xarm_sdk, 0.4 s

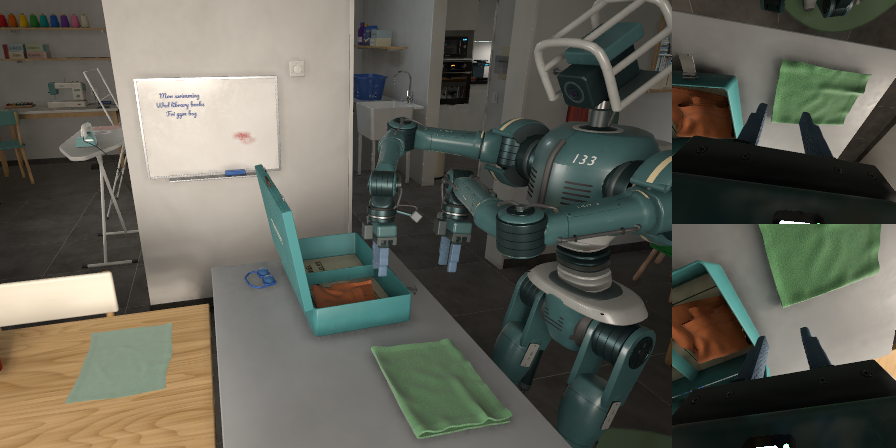R 477 -164 1021, 6 10 -99, 20 97 11, 46. L 305 -127 1017, 13 9 -99, 19 98 11, 46. Base. Camera 962 794 1550, -34 -87 -36, -93 36 0
right.set_servo_cartesian([476.9, -163.7, 1020.5, 173.9, 2.1, 168.5])
right.set_gripper_position(354)
left.set_servo_cartesian([304.8, -127.2, 1017.1, 173.7, 6.3, 168.4])
left.set_gripper_position(356)
base.move(0.0, 0.0, 0.0)

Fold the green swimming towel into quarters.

right.set_servo_cartesian([476.8, -164.2, 1020.4, 173.9, 2.1, 168.4])
left.set_servo_cartesian([304.8, -127.4, 1017.1, 173.7, 6.4, 168.3])
base.move(-8.3, -9.2, 5.0)
